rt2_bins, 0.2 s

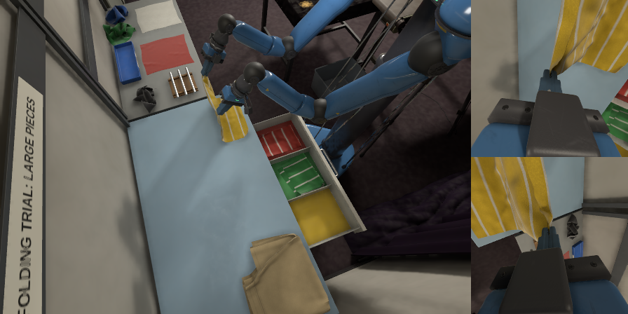R 702 -196 1054, 57 19 -80, 79 13 59, 3. L 668 42 1070, 60 -3 -80, -80 -9 -59, 2. Base. Camera 691 596 1826, -5 -41 -91, -98 20 -4

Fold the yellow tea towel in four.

0 140 130 116 126 136 130 255 140 130 116 129 136 126 248 128 128 128
